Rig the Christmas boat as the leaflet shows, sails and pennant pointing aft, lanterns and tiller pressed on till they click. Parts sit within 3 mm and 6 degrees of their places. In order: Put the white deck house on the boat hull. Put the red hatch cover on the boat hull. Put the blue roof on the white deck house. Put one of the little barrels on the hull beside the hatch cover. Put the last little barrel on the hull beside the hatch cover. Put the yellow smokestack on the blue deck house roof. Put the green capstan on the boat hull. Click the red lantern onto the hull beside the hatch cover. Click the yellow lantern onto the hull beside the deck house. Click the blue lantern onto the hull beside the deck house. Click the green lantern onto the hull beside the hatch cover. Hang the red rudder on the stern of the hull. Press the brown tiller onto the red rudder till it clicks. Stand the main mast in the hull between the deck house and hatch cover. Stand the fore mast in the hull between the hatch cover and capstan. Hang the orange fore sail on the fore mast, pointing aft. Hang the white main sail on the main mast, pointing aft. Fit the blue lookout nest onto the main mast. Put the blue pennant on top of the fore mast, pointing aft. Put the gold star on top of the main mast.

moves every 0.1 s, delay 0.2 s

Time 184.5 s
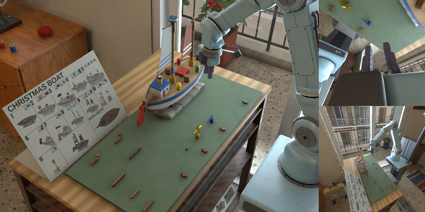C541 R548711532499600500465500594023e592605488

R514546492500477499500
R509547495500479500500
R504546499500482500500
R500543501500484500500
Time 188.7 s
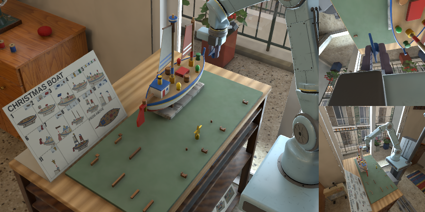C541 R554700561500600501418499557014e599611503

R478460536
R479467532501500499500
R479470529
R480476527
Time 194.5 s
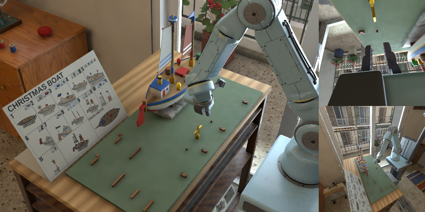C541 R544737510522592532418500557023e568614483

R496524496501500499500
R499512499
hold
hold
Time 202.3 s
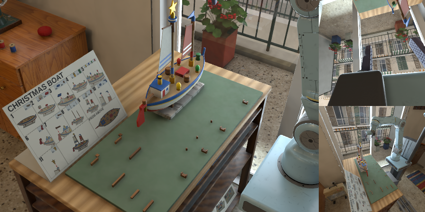C541 R546639538526589537419500558072e597600471

hold
hold
hold
hold
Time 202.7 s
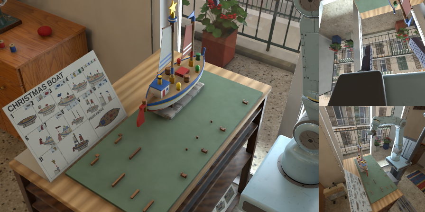C541 R547639537526589537419500558072e598599469

hold
hold
hold
hold
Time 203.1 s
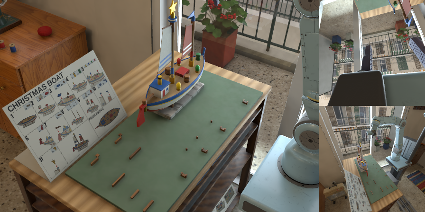C541 R547639537526589537419500558072e598599469

hold
hold
hold
hold
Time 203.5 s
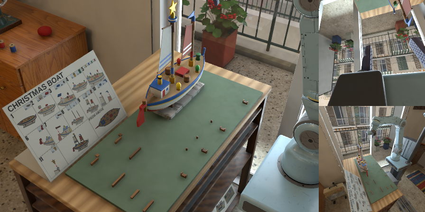C541 R547639537526589537419500558072e598599469

done
